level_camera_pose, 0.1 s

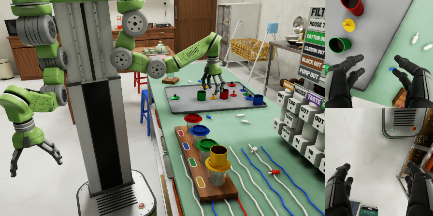R -467 521 680, 0 100 0, 92 0 39, 126, tips 18 -74 147, 18 74 147, -18 74 147, -18 -74 147. L 253 456 1194, 5 100 2, 50 -1 -87, 70, tips 19 43 146, 18 -43 146, -18 -43 147, -18 42 147. Base. Camera 579, -2 42 91, 100 4 0
R383630420500600500592500539126t500500500i500500500m500500500r500500500 L563614548505600502550499413070t500500500i500500500m500500500r500500500 B500500500

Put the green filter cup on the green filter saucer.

L560616562503600502562500422070
